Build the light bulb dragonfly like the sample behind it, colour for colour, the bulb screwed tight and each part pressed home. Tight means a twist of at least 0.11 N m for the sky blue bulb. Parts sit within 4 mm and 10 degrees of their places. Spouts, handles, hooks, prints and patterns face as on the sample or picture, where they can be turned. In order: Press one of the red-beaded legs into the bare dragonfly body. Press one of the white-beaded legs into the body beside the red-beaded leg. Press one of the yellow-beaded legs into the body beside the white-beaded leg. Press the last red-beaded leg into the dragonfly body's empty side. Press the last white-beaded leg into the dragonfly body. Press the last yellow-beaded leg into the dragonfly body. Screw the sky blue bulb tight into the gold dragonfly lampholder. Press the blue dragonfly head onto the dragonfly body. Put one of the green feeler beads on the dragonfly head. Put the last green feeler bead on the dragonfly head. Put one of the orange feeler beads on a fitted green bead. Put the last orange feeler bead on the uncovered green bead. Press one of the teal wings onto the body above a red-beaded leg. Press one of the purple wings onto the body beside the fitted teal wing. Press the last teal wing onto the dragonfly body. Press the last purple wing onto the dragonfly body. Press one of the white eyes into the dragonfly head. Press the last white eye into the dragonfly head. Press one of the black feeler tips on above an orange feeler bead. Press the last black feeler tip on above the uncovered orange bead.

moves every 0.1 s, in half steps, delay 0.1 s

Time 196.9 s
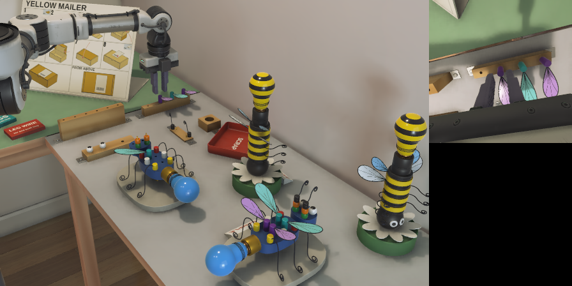C531 R459669609495600507582499557022e384606557

R501520502
R501518502
R500514500
hold
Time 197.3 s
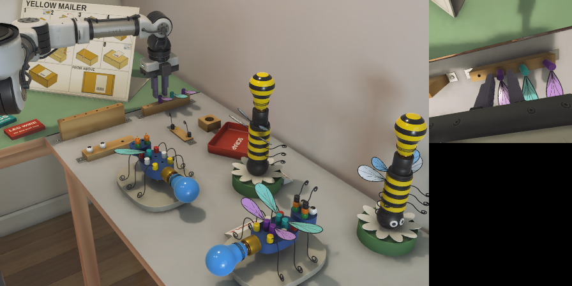C531 R459673609495600507582500557022e384608557

R498502501
R498500501500500500478
R500500500
hold
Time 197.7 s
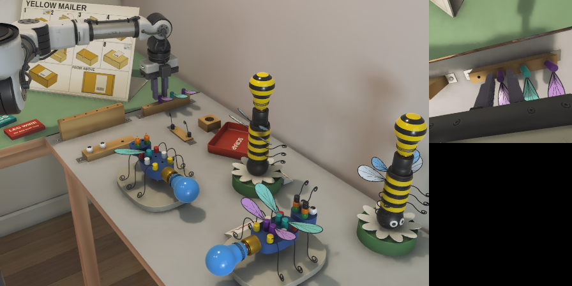C531 R459674609495600507582500557022e384608557

hold
hold
hold
hold
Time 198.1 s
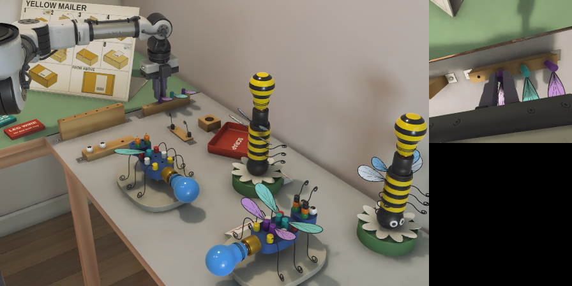C531 R459674609495600507582500557010e384608557

hold
hold
hold
hold
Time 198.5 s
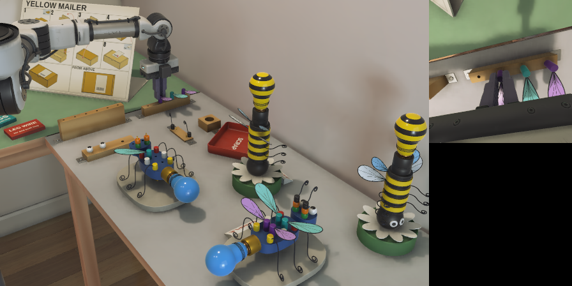C531 R459674609495600507582500557010e384608557

hold
R502490499
R503476496
R505450482500504500500
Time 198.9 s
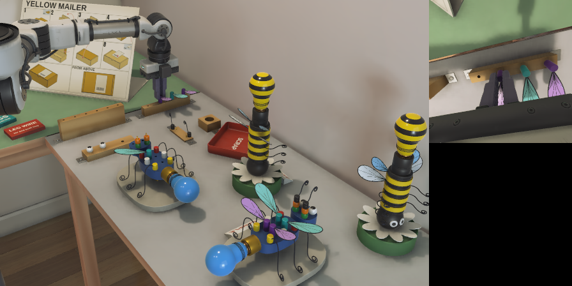C531 R459672609495600507582500557010e384607557

R505428464500512500500e485458500
R509412434498524501500
R512414404497534499500
R512434384497542499500e463466491
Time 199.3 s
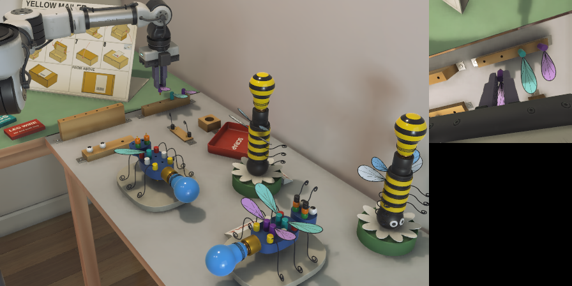C531 R460657599496600508588500547011e378599557

R511456373496548500500e467476491
R512476369496550500500e475490494
R510492370496550500500e480504496
R511500371496550500500e490504498
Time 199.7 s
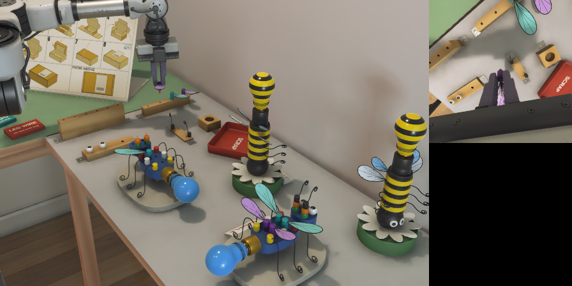C531 R463649573499600507599500515011e372596555

R511504371494548501500e498508501
R511500371494548501500e512502503
R510500370496550500500e518502505
R511500371496550500500e532506507
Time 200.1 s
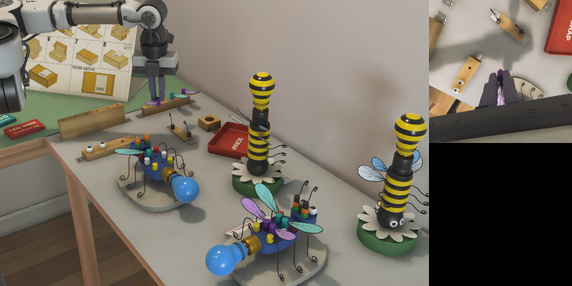C531 R464649546500600504598500480011e374596556

R511500371496550502500e544504510
R511504371496548502500e558504510
R510508374496548502500e562500511
R507524388496542502500
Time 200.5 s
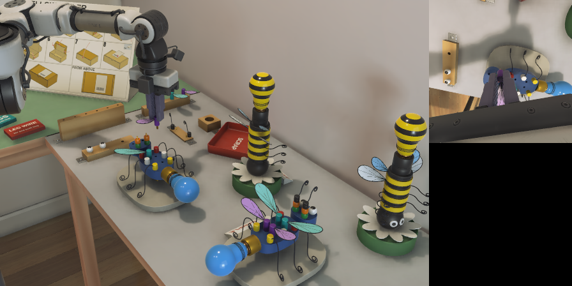C531 R466649519501600502585501447011e385597558

R505540407496536502500
R504542438496524502500
R504532467498512501500
R501518488
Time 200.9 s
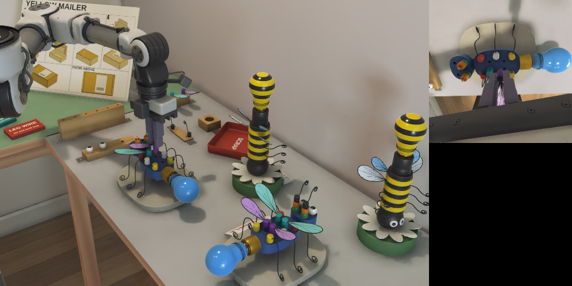C531 R467657503499600500571501430011e395601558

hold
hold
hold
hold
R500502500499490498500
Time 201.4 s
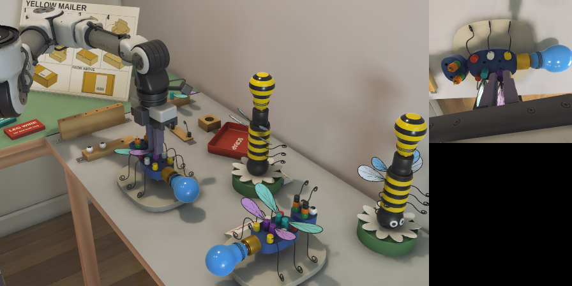C531 R467658502500600500571501429011e396601558

R500504500499482498500
R499504498500484500500
R500506500
R500508500
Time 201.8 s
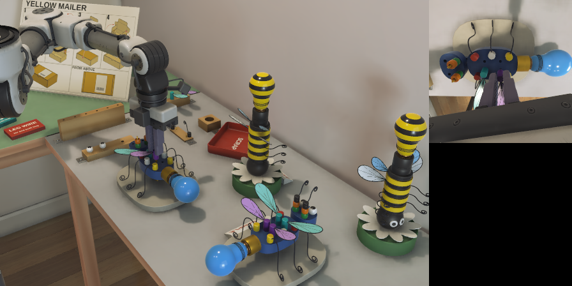C531 R467659502500600500577500436011e395602558

R500510500
R500512500
R500514500
R502514499
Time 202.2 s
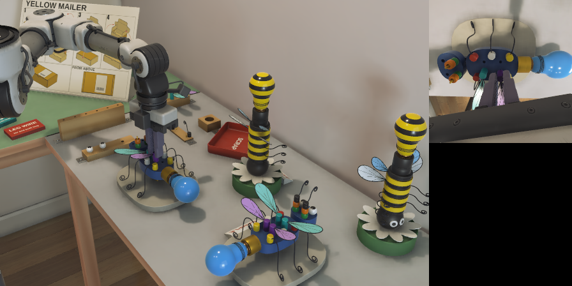C531 R466661502500600500577500436011e395603558

R502512499
R500510500
R500514500
R500518500
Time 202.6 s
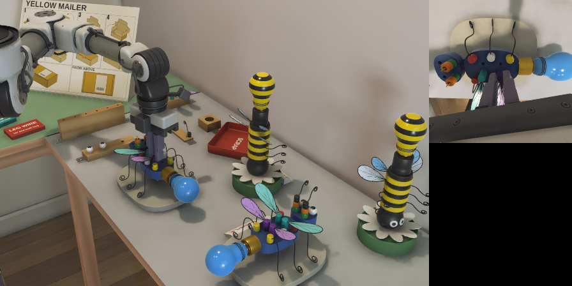C531 R467663502500600500577500436011e395604558

R500522500
R502526499
R503502501
hold
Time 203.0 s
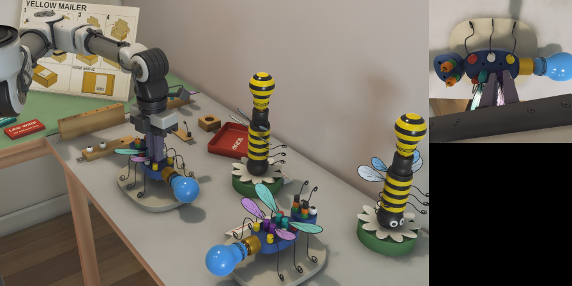C531 R466663502500600501577500436011e395604558

hold
R500502500
hold
hold
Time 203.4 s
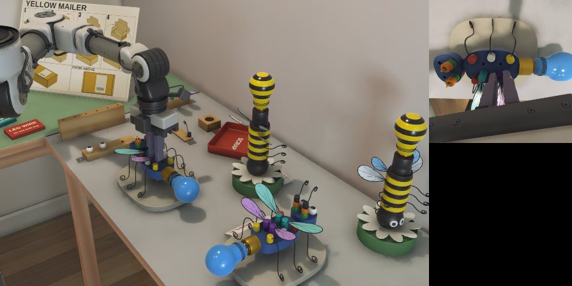C531 R467663502500600500577500436011e395604558

R500500500
R500498500
R500500500
R500504500
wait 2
R500500500
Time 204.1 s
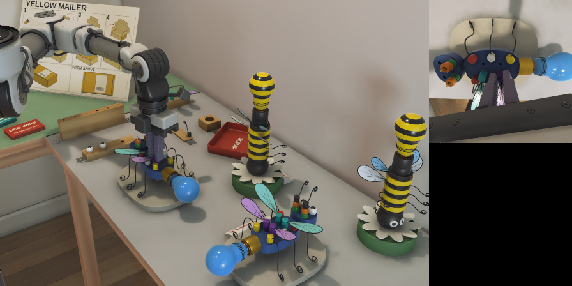C531 R467663502500600500577500436011e395604558

hold
hold
hold
R500500500500500500510
R500500500500500500507
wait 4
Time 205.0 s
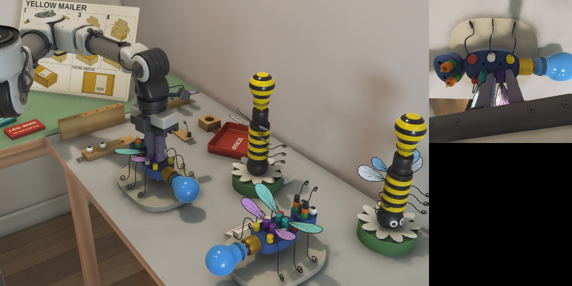C531 R467663502500600500577500436018e395604558

hold
R501494502
R500482504500500500503
R500460520500494500500
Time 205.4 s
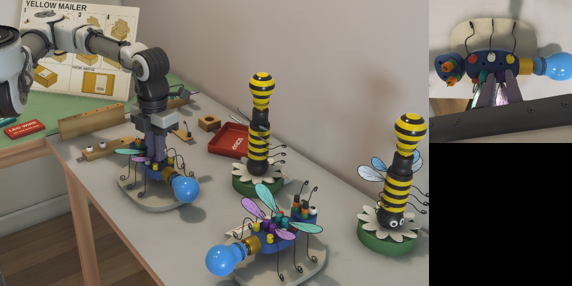C531 R467661502500600500577500436018e395604558

R500442542502486499500
R501450577502474499500
R501470606502464499500e438484494
R500488623502458499500e437492492
